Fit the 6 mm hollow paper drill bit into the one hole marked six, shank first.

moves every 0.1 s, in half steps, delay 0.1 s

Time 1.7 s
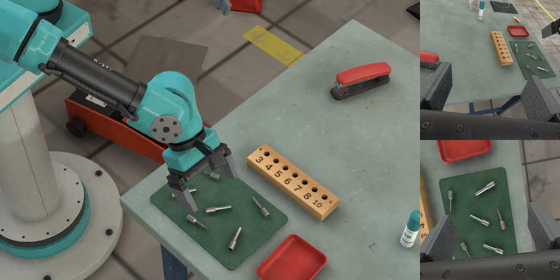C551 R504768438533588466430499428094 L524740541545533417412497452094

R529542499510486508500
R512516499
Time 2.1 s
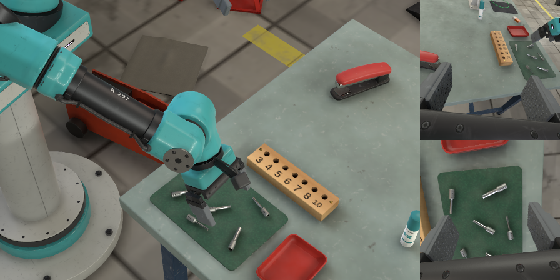C551 R510776438531592474437500423094 L524740541545533417412497452094

R498500501500500500494
R502500506499492506500
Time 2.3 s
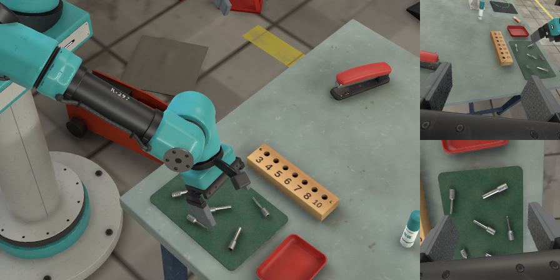C551 R510776438531591474437500423094 L524740541545533417412497452094

R509504513497480517471
R518510522497468527500
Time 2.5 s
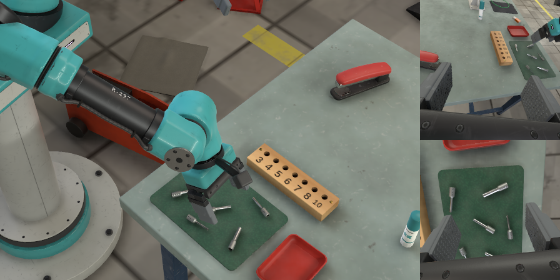C551 R510776439529592475440498420084 L524740541545533417412497452094

R521516530498458536460
R519522531502450538464
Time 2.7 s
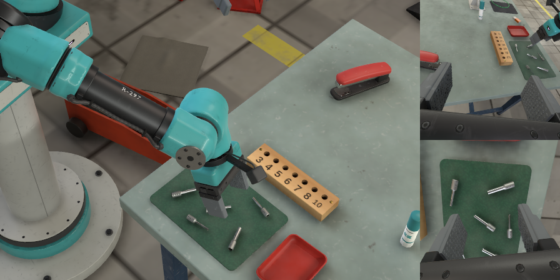C551 R512777441522595478452491413066 L524740541545533417412497452094

R521524530506446537465
R519526528511446534500
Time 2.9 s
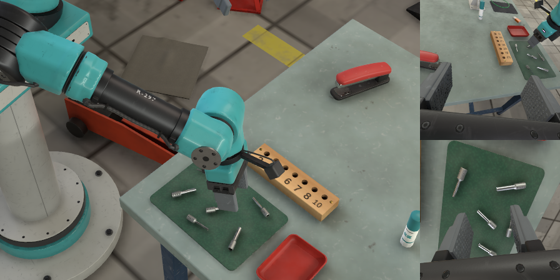C551 R514780445512598483472487405048 L524740541545533417412497452094

R517528527515448531500
R513528522516454526500
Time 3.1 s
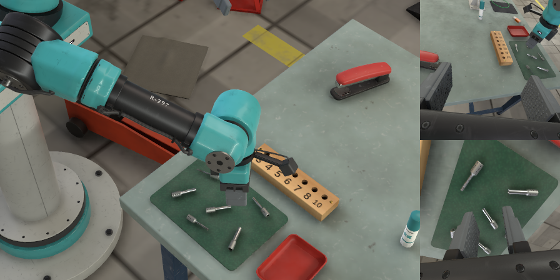C551 R516782448502599490493490401030 L524740541545533417412497452094

R510522518515462519500
R504514509511476512500
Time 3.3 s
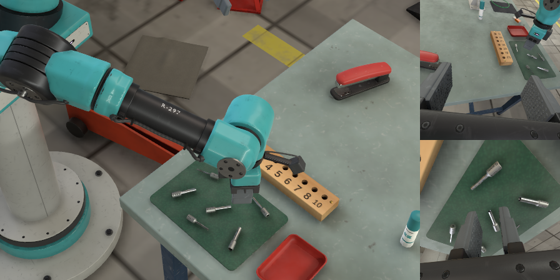C551 R518785450495600495510496401026 L524740541545533417412497452094

hold
hold
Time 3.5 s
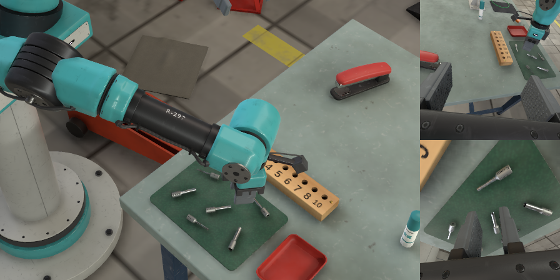C551 R518786451492600498518500402026 L524740541545533417412497452094

hold
R491514497500500500495
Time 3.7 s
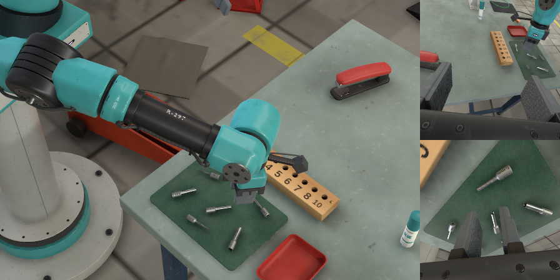C551 R518786451492600498517500402026 L524740541545533417412497452094

R481526494500498500489
R481532494
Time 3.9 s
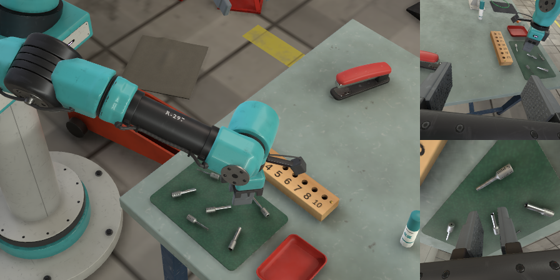C551 R517788450491600498518500402018 L524740541545533417412497452094

R486530498
R491526497
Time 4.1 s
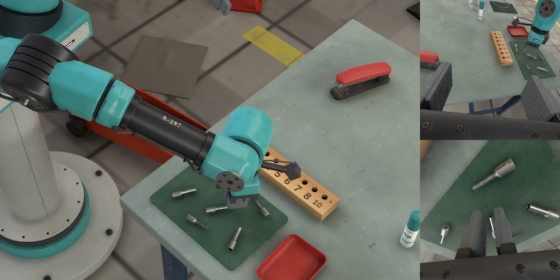C551 R515792450492600498518500402015 L524740541545533417412497452094

R493520497
R499514498
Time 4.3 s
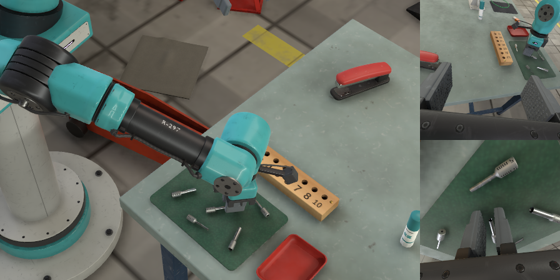C551 R514794450492600498518500402015 L524740541545533417412497452094

R500512500
R500508500
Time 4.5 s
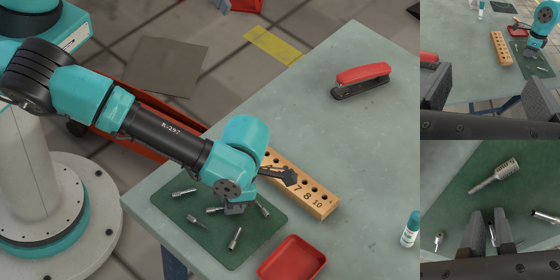C551 R514796449492600498518500402015 L524740541545533417412497452094

hold
R500502500500500500485
hold
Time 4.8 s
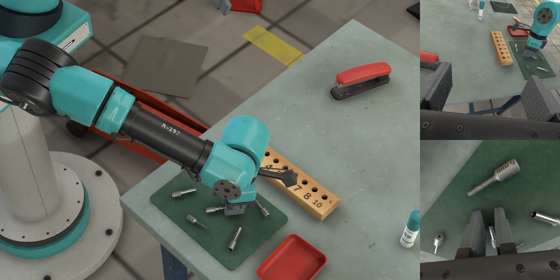C551 R514796449492600498518500402015 L524740541545533417412497452094

hold
hold
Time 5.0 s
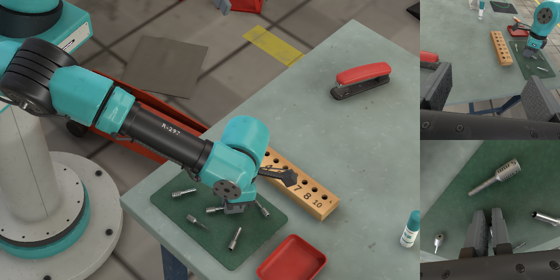C551 R514796450492600498518500402006 L524740541545533417412497452094

hold
hold
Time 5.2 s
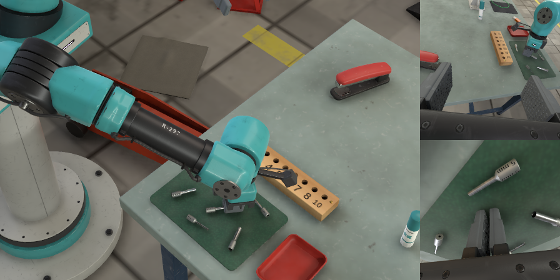C551 R514796450492600498518500402005 L524740541545533417412497452094

R508476501490500492500
R519450503480502482500
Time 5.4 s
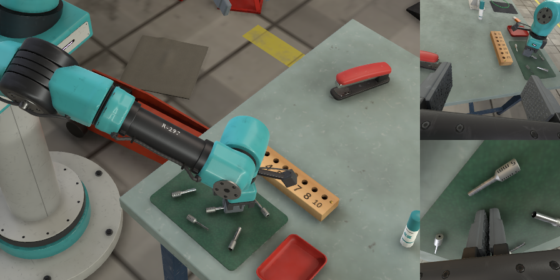C551 R514796449492600498518499402005 L524740541545533417412497452094

R536434509468504464500
R548440513462504449500
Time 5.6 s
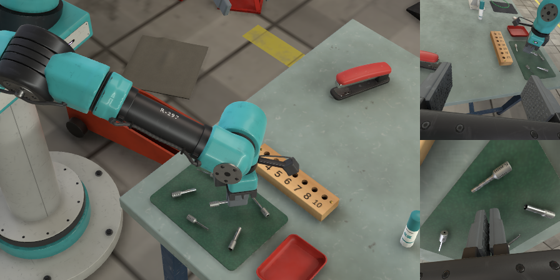C551 R517789450501599488517488402005 L524740541545533417412497452094

R554444518467500438500
R557454519476494434500
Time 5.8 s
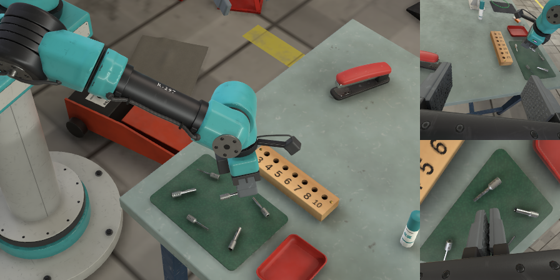C551 R522783451521594473511470405005 L524740541545533417412497452094

R556460522488488430500
R553466524500482430500
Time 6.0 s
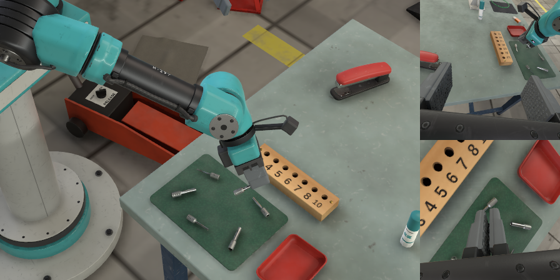C551 R529779453544583467505461408005 L524740541545533417412497452094

R545474527511478439500
R539478524517474447500
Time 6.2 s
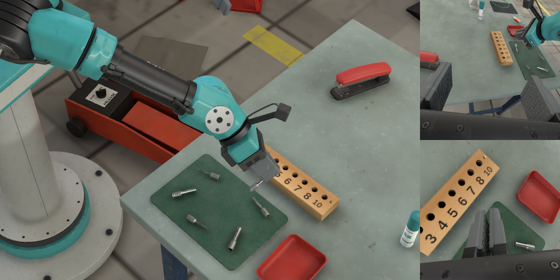C551 R534775456566570471502460408005 L524740541545533417412497452094

R530486518517478459500
R516494513513484476500
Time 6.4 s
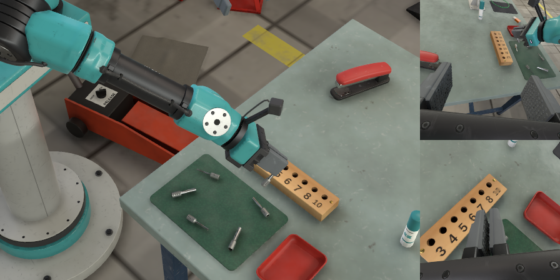C551 R538773458580558482504466406005 L524740541545533417412497452094

R509498506508490487500
R507498503507492493500
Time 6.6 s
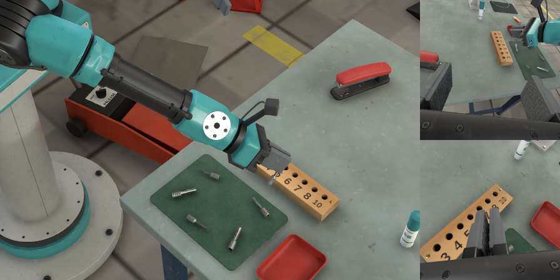C551 R540772459584553488506469405005 L524740541545533417412497452094

R506498505507492495500
R508496504507490495500
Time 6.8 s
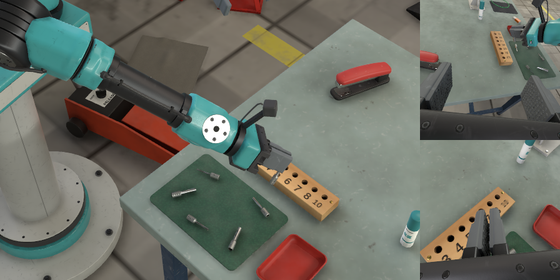C551 R540772460586550491507471405005 L524740541545533417412497452094

R508496504507490493500
R508496504507492493500
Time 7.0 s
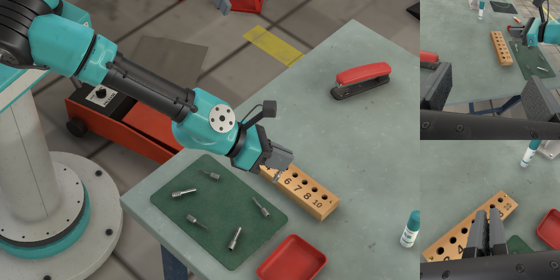C551 R541772461588548496511473404005 L524740541545533417412497452094

R506498501505494494500
R506496505505492494500
